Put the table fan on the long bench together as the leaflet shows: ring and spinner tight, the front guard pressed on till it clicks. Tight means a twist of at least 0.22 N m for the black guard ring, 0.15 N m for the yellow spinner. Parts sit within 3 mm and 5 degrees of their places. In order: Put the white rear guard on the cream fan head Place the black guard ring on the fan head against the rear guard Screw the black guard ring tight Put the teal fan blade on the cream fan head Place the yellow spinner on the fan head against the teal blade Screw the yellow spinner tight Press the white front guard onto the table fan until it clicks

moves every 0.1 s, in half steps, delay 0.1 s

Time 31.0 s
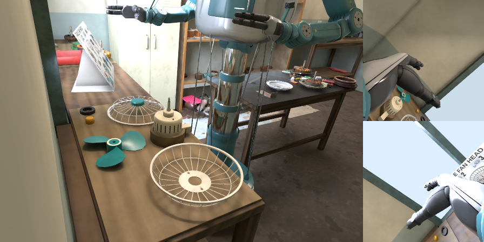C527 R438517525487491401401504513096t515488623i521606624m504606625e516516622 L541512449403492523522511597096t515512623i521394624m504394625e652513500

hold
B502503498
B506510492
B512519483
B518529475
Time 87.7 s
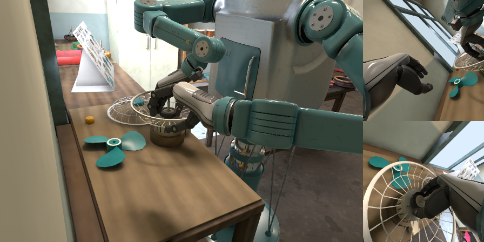C527 R493579426500600500408500538048t515515624i522578626m504577626e471517470 L493556366441572537561570462028t515475625i521432625m504431625e605542343

R500498500500484500500e494506509
R500498500500476500500t500498500i500501500m500502500
R500498500500446500500t500498500i500502500m500502500e485462517
R500500500500412500500t500496500i500505500m500505500e474436532
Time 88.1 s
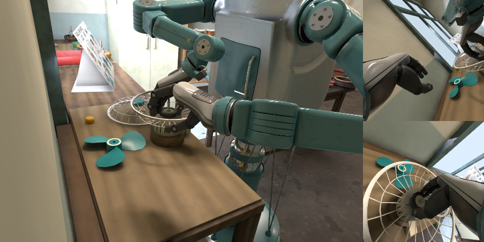C527 R493579426500600500403500523052t516512625i521579626m504579626e470517471 L493556366441572537561570462028t515475625i521432625m504431625e605542343

R500500500500394500500t499495500i500506500m500506500
R500500500500388498500t499497500e459452573
R500498500500388498500
R502498502500388498500e467460592
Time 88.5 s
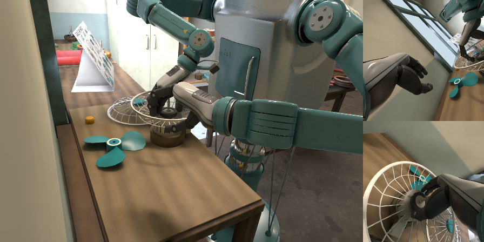C527 R493579426500600501414500449062t515508625i521585626m504585626e464505481 L493556366441572537561570462028t515475625i521432625m504431625e605542343

R502500502500388498500e475460590
R500500502500388498500
R500500500500392498500e501436547
R500500498500398498500e521412502
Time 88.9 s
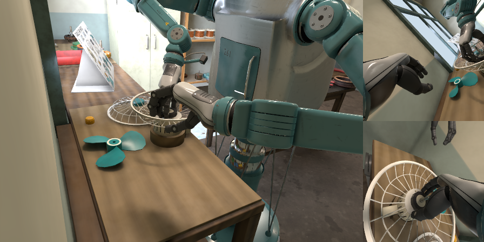C527 R493579427499600501478501402062t515508625i521586626m504585626e459497499 L493556366441572537561570462028t515475625i521432625m504431625e605542343

R498498498500414498500
R496496499498440498500
R496498499500458498500
R498498498500464498500
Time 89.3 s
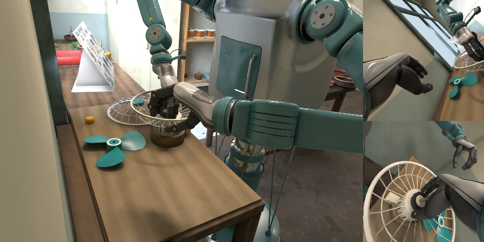C527 R493579427500600500533500406062t515508625i521586626m504585626e464480496 L493557366441572537561570462028t515475625i521432625m504431625e605542343

R499498496500466500500e531472461
R502500498500466500500e516492477
R500502500500454500500e507504482
R500500500500424500500e503518473
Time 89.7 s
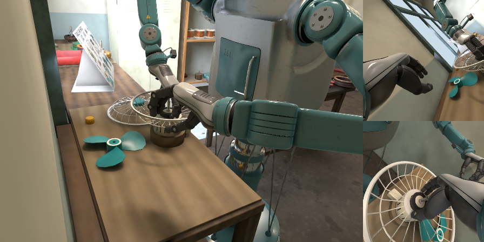C527 R493579426500600499557500418062t515508625i521586626m504585626e470474488 L493557366441572537561570462028t515475625i521432625m504431625e605542343

R502500502500398500500e496538468
R500500502502388500500e486564468
R498502502502388500500e484578470 Le500500500
R496502501500388502500e491586463
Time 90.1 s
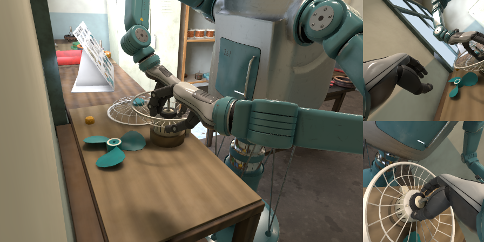C527 R493578427500600500597499476062t515508625i521586626m504585626e469482483 L493556366441572537561570462028t515475625i521432625m504431625e605542343

R500502500500388500500e500588459
R500500498500388500500e510586457
R500500500500388500500e520580453
R502500500500386500500e526572456
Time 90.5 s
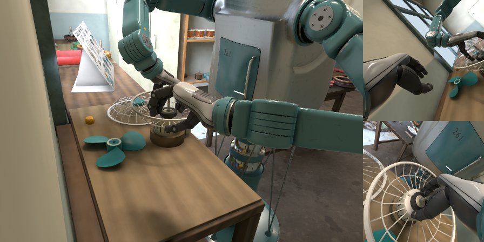C527 R492579427500600500584500554062t515508625i521586626m504585626e468500475 L493556366441572537561570462028t515475625i521432625m504431625e605542343

R504500497500404500500e524560467
R504500497500446500500
R502500500
hold
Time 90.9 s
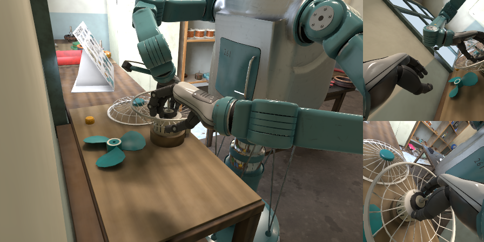C527 R493579427500600500544500590062t515508625i521586626m504585626e472511468 L493556366441572537561570462028t515475625i521432625m504431625e605542343

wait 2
Rt500502500i500499500m500498500
Rt500505500i500496500m500495500
hold
Rt500504500i500496500m500495500
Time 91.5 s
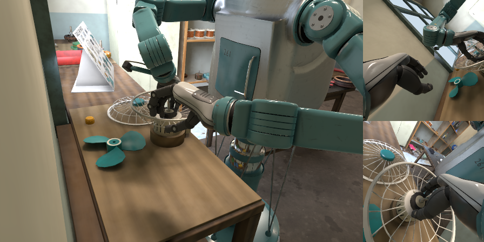C527 R493579427500600500544500590057t515511625i521583626m504582626e472511468 L493556366441572537561570462028t515475625i521432625m504431625e605542343

Rt500504500i500495500m500494500
Ri500495500m500494500
Rt500499500i500495500m500499500
Rt500502499i500499499m500498499
Rt501508499i500496499m500497499
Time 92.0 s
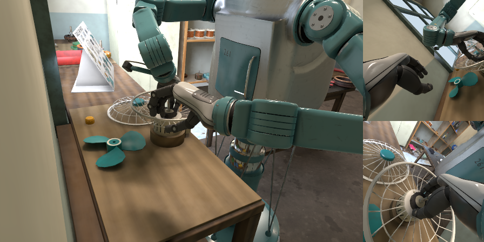C527 R493579427500600500543500590050t515513624i521578625m504578626e472511468 L493556366441572537561570462028t515475625i521432625m504431625e605542343

Rt501513499i499493499m500495499
Rt501514499i499492499m500495499
Rt501514498i499491499m500493498e503486495
Re508470488
Re512460488
Ri500491499m501494499e514460487
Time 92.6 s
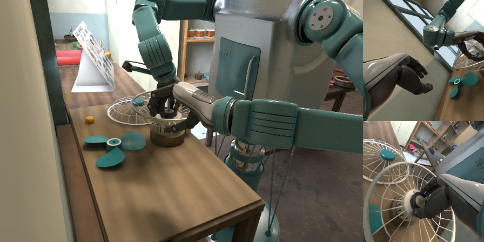C527 R493579427500600500543500590048t515514624i521578625m503577625e473508467 L493556366441572537561570462028t515475625i521432625m504431625e605542343

R500500500500530500500e492494510
R502500500500572500500e460540546
R500500500500600500500e447548571
R500500500500606500500
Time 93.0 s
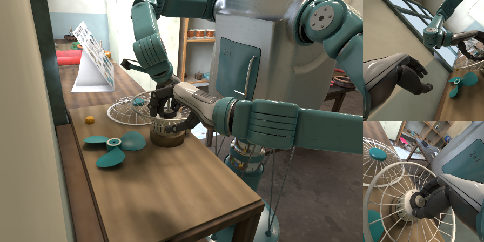C527 R493579427500600500563500577048t516514624i522578625m504577625e471507470 L493557366441572537561570462028t515475625i521432625m504431625e605542343

R500500500500606500500
R500500500500606500500
R500500500498608500500
R500500500498608500500
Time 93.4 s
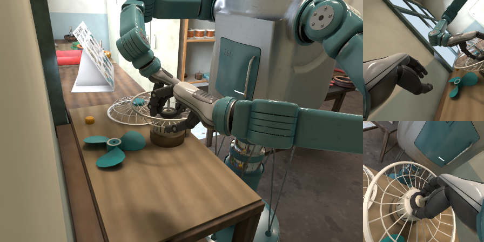C527 R493579427500600500599500511048t515514624i522577625m504577626e462510487 L493556366441572537561570462028t515475625i521432625m504431625e605542343

R498500500500606500500
R500500500500606498500e494426552
R500500500498596500500
R502500500498582500500
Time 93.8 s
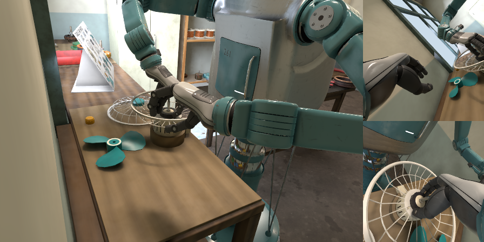C527 R493579427500600500578501438048t515514624i522577625m504577625e458500502 L493556366441572537561570462028t515475625i521432625m504431625e605542343

R506500499500570498500
R502498500500554498500e579382415
R498498500500536500500e545446457
R494500499500524502500
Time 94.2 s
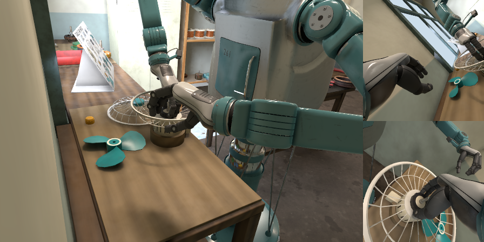C527 R494579426501600500538499408048t514513624i522576625m504576626e469474490 L493557365441572537561570462028t515475625i521432625m504431625e605542343

R496500501500518502500e507492495
R498500500500516502500
R498500500500516500500e505498495
R500500500500516500500
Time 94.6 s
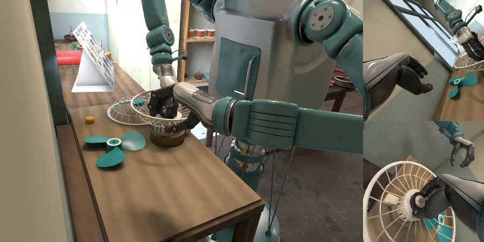C527 R493579427500600500523500403048t515514624i522577625m504576626e472472488 L493557366441572537561570462028t515475625i521432625m504431625e605542343

R500500500500516500500e505496495
R500500500502516500500
R500500500502516500500
R500500500500516500500
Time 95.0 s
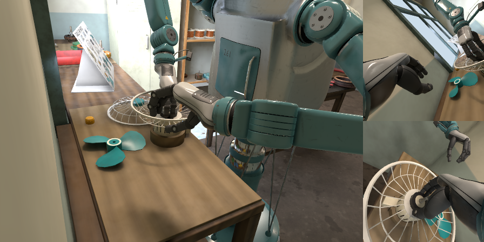C527 R493579426500600500511500401048t515514624i522577625m504576626e473471486 L493556366441572537561570462028t515475625i521432625m504431625e605542343

R500500500500516500500e503498495
R500500500500518500500
R500500500500546500500
R500500498500582500500e514504469
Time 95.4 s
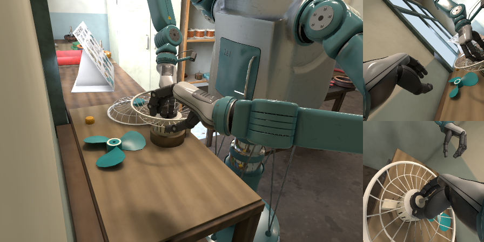C527 R493579426500600500499500400048t515514624i522577625m504576626e474470485 L493556366441572537561570462028t515475625i521432625m504431625e605542343

R500500498500602500500e493532475
R498500498500606500500e473568479
R498500498500606500500e462596481
R500500500500606500500e465624476
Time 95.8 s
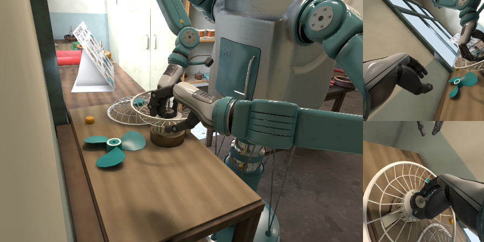C527 R493579426500600499438500422048t515513624i522576625m504576626e473476479 L493557366441572537561570462028t515475625i521432625m504431625e605542343

R500500500500606500500e477636474
R500500500502606500500e499616465
R500500498500608500500e512612467
R500500498500604500500e517618474
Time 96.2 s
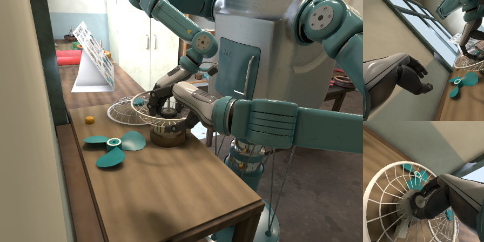C527 R493579426500600500401500487048t515513624i522577625m504576626e469501474 L493556366441572537561570462028t515475625i521432625m504431625e605542343

R500500500500572500500
R502500500500532500500
hold
hold
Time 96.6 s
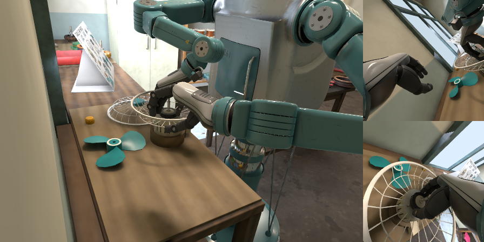C527 R493579427500600501408500538048t515514624i522577625m504577626e471517470 L493556366441572537561570462028t515475625i521432625m504431625e605542342

Rt502512499i499493499m500495499
Rt501505500i500497500m500498500
Rt500499500i500501500m500501500
Ri500501500
R500500500t500498500i500501500m500501500
Rt500497500i500502500m500502500
Rt500495500i500505500m500505500
Ri500506500m500507500
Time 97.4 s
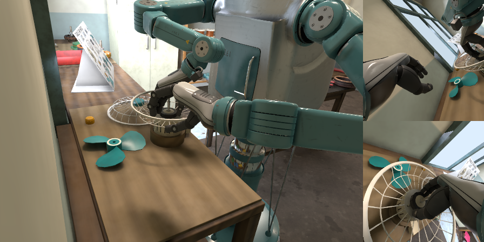C527 R493579427500600500408500539053t515512624i522580626m504579626e471517470 L493556366441572537561570462028t515475625i521432625m504431625e605542343

Rt500498500
Ri499502500
R500500500500498500500m500500499
R500500500500468500500e490506514
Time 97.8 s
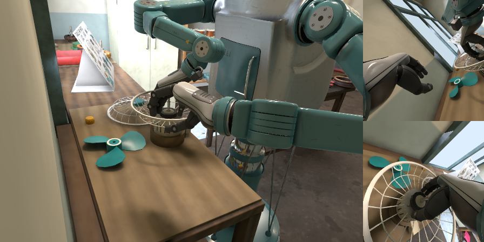C527 R493579427500600500408500539062t515508624i522585626m504586626e471517470 L493556366441572537561570462028t515475625i521432625m504431625e605542343

R500500500500430500500
R500500500500408500500
R500500500500402500500
R500500500500402500500
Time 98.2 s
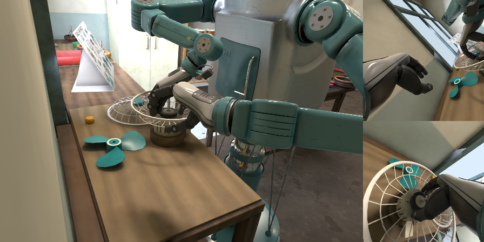C527 R493579426500600501400500498062t515508624i521585626m504585625e467515475 L493556366441572537561570462028t515475625i521432625m504431625e605542343

R500500500500402500500e463456572
R500498502500402498500
R500498502500404498500e473464583
R500502500498434498500
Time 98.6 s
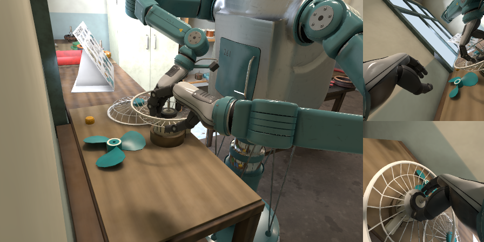C527 R493579426500600501426500432062t515508624i521585626m504585625e460506490 L493556366441572537561570462028t515475625i521432625m504431625e605542343

R500506500498472498500
hold
hold
hold
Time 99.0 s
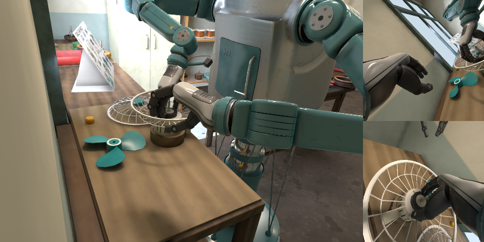C527 R493580427500600500450500413062t515508624i521585626m504585625e458504498 L493556366441572537561570462028t515475625i521432625m504431625e605542343

Rt500505500i500496500m500496500
Rt500506500m500495500
Ri500496500m500495500
Rt500505500i500495500m500495500
Rt500504500i500495500m500495500
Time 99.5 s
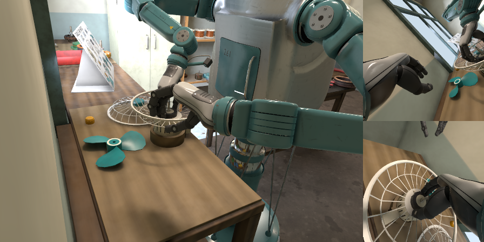C527 R493580427500600500449500414053t515513624i521582626m504581625e458504498 L493556366441572537561570462028t515475625i521432625m504431625e605542343

Rt500499500i500495500m500495500
Rt500502500i500498500m500499500
Rt501511499i500494499m500498499
R500500500500510500500t501519497i500490498m500496499
R500500500500534500500t502521497i500488498m500494499e510508468
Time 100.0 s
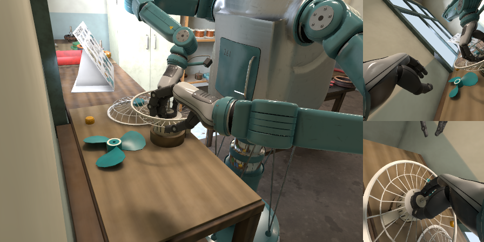C527 R493580426500600500449500414049t515514624i521578626m504578625e458504498 L493556366441572537561570462028t515475625i521432625m504431625e605542343

R500500498500556502500t502521497i500487498m500492499
R498500498500566502500
R498500498500568500500t502521496i499487498e523526442
R500500500500568500500
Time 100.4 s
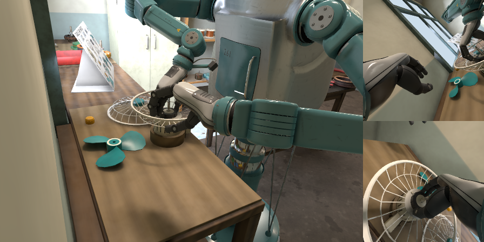C527 R493580427500600500423500436047t515515624i522577625m504577625e461508489 L493556366441572537561570462028t515475625i521432625m504431625e605542343

R500500500500566500500
R500500500500566500500
R498500500500566502500e526518456
R500500500500566502500e529490452
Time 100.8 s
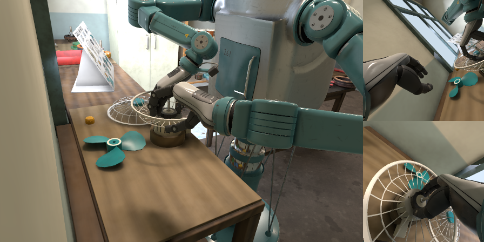C527 R493580426500600500402500479047t512515624i521577625m504577626e465514479 L493556366441572537561569462028t515475625i521432625m504431625e605542343

R500500500502558500500t509521497m500492498e523486463
R500500500500534500500
Rt516520497
hold
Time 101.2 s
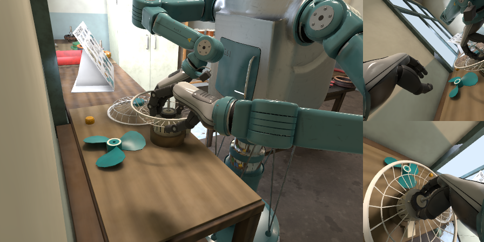C527 R493580426500600500401500516046t506516623i523577625m504578626e470513472 L493556366441572537561570462028t515475625i521432625m504431625e605542343

Rt517521497
Rt510513499i498492499m500495499
R500500500500502500500t500502500i500499500m500499500
Rt498499500i500501500m500501500
R500502500t498499500i500502500m500501500
Rt500499500i500502500m500502500
Rt500498500i500502500m500503500
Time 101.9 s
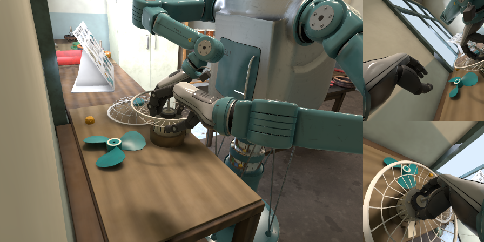C527 R493580426500600500401500516050t507514624i523579626m504579626e470513472 L493556366441572537561570462028t515475625i521432625m504431625e605542343

Rt503493500i499507500m500508500
Rt505493500m500509500
Rt506496501i498504500m500509500
Rt505499501
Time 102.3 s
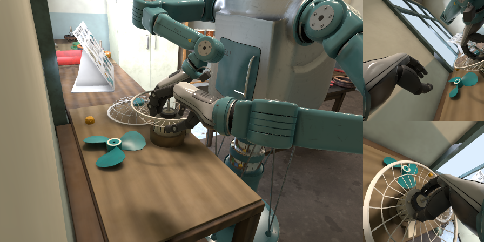C527 R493580426499600500401499517063t510508624i522585626m504586625e470513472 L493556366441572537561570462028t515475625i521432625m504431625e605542343

Rt505500501i499501500
R500492500t505504500i500496500m500496500e498488500
R500470498t504503500e500462498
R498444498500498500500i500496500m500495500e500430500
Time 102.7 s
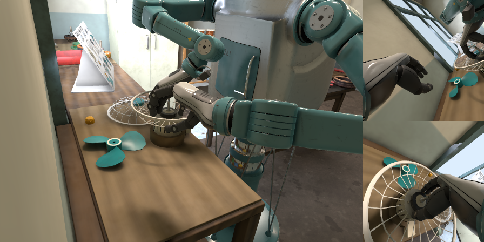C527 R493579427500600500401500517061t515510625i521584626m504587625e470513472 L493557366441572537561570462028t515475625i521432625m504431625e605542343

R495420497498492498500t500503500m500495500e502408508
R487420494495486497500t501508500i500495500m500497500e487432529
R475446488493476495500t500500499i500499500m500499500e478464543
R469476486491468494500t500499500m500499500e473486550
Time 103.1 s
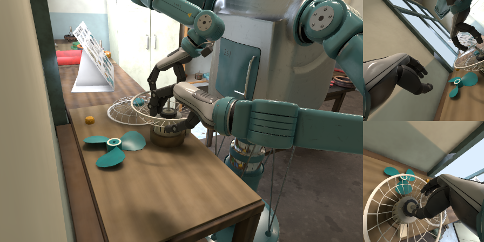C527 R491564425501600497400501509051t515515625i521579626m504582625e469498474 L493556366441572537561570462028t515475625i521432625m504431625e605542343

R466490484489464494500i500502500
R466494484487464494500
R464494484487464494500m500499500
R464496483487464494500
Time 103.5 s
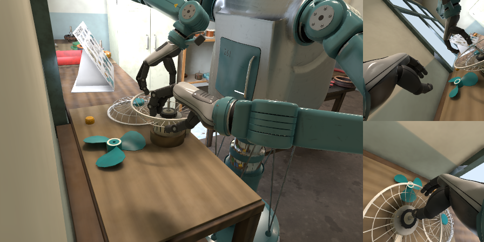C527 R484561422507599490402505483054t515512625i521581626m504582625e463496485 L493556366441572537561570462028t515475625i521432625m504431625e605542343

R466496482489464494500
R466496484489464494500
R464496484487464494500
R464496483487464494500
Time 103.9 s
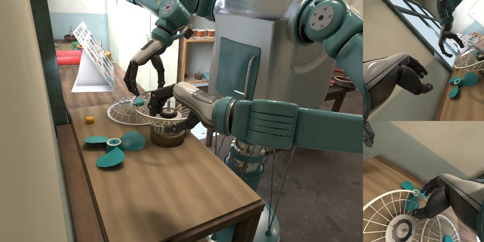C527 R477560418514598485410506457053t515512625i521581626m504581625e459497498 L493556366441572537561570462028t515475625i521432625m504431625e605542343

R464496483487464494500e491510549
R466494482487464494500
R466496482488464492500
R464496483488464492500
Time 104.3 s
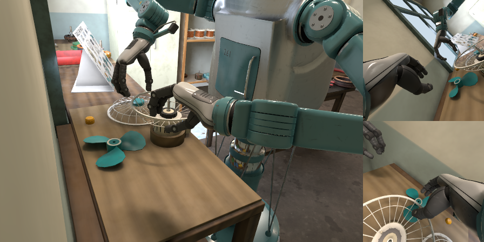C527 R470559414523596481425505434053t515512625i521581626m504581625e457500509 L493556366441572537561570462028t515475625i521432625m504431625e605542343

R464498483489464494500
R466500482487464494500
R464502483487464494500
R464508483487464494500
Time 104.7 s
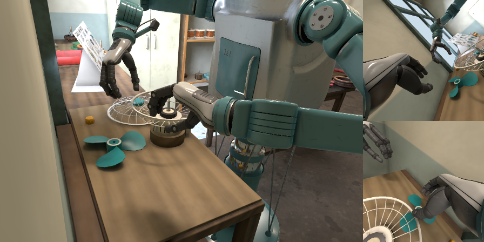C527 R463559411533592480445502417053t515512625i521581626m504581625e456503513 L493556366441572537561570462028t515475625i521432625m504431625e605542343

R464516481487462494500
R466530482487464494500
R470552483489466496500
R477576486491472498500
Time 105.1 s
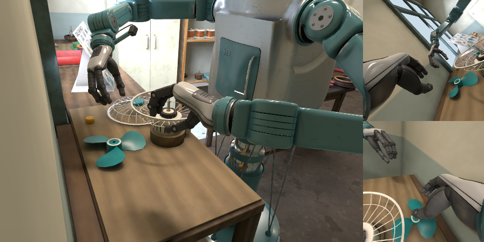C527 R456564407542589481468495405053t515512625i521581626m504581625e456514510 L493556366441572537561569462028t515475625i521432625m504431625e605542343

R488592492
R496594499498496500500e515554483
R500578500e512540489
R500558500e511530492
